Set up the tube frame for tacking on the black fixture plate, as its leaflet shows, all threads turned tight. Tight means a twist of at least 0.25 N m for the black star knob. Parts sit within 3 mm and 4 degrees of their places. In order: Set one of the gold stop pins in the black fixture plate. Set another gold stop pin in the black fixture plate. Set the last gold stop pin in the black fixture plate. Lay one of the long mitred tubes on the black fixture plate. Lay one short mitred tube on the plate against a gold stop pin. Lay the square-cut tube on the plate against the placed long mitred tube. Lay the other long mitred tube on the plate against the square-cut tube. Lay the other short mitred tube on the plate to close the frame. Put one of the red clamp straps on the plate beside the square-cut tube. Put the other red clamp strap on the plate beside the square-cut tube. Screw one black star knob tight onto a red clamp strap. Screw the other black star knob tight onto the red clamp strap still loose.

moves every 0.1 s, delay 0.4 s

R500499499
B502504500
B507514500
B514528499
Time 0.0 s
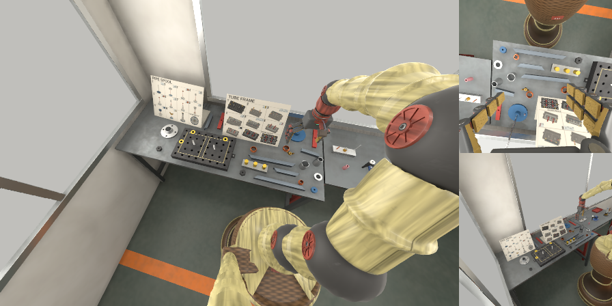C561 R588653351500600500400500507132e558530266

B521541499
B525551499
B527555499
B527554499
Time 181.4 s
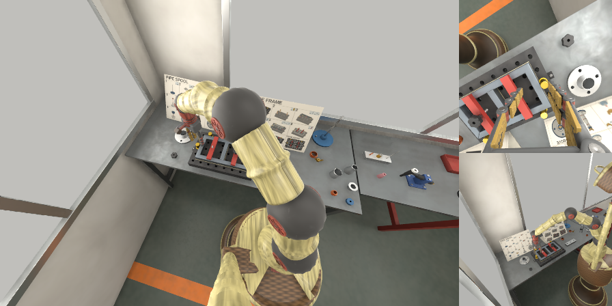C561 R452682372501600500418501557060e506557299

R447527492500459501500
R457534493500465501500
R474537495500474501500
R488533498500482502500
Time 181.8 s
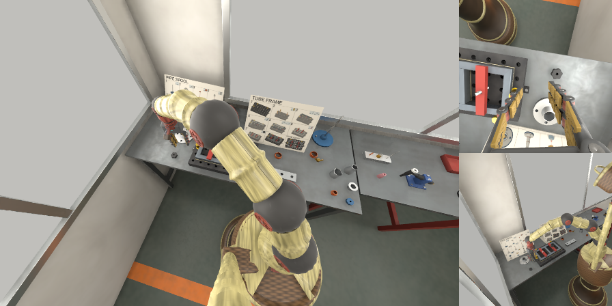C561 R428685369501600500400501497060e494565301

R498524499
R501514498
R501505499501500501500
hold
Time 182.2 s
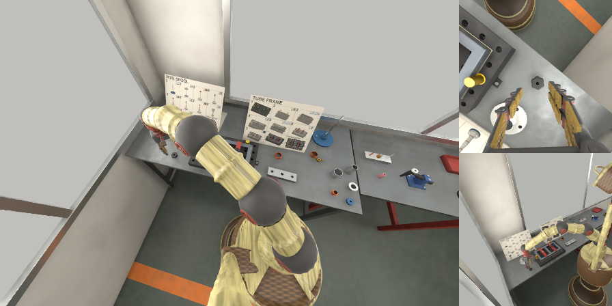C561 R413699367502600500411501454060e482579303

R501499499
hold
hold
hold
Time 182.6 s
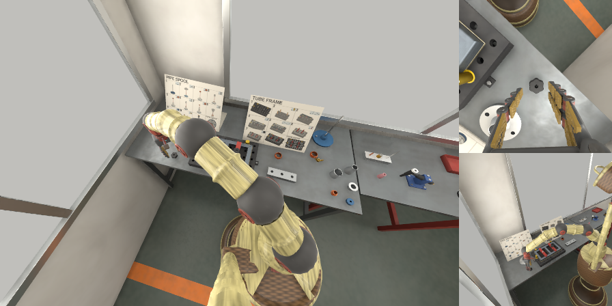C561 R412705367500600500414500449060e480583304

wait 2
R501502497500501500500
R501507496
R502514495500501500500
R502517496500501500500
R502515497
R501508499
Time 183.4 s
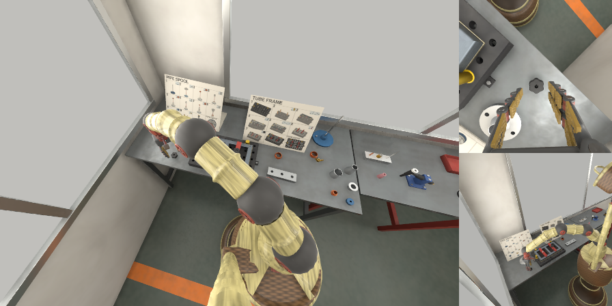C561 R412705367500600500413500450060e480583304

R501502499
R501499499
hold
R501497499500500500468
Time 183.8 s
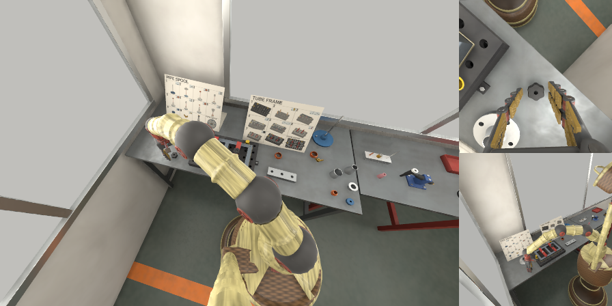C561 R412712365500600500413500451060e479587305

R501498499
hold
hold
hold
hold
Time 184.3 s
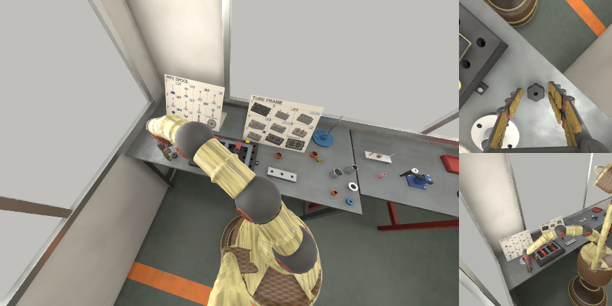C561 R412713366500600500413500451060e478587305

hold
hold
hold
hold
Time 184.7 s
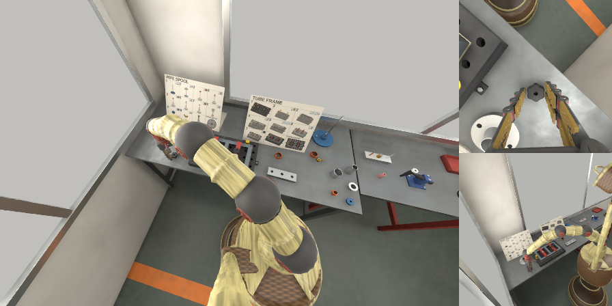C561 R412713366500600500413500451041e478587305

hold
hold
R501491498
R501483498500499500500
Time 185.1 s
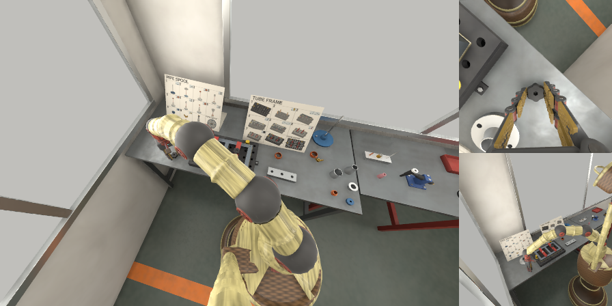C561 R412713366500600500413500451039e478587305

R503468499500490501500
R507457500500479500500
R514452501500468500500
R521457501500460500500
R526466502499456500500
R530472503499455499500
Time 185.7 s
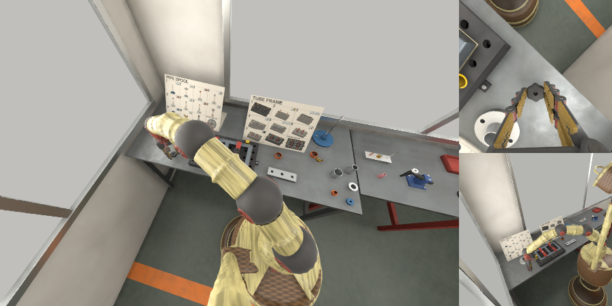C561 R413708365500600500415500447039e480584304

R533480503499455499500
R534484503500455500500
R535489502500455500500
R535491502500455500500
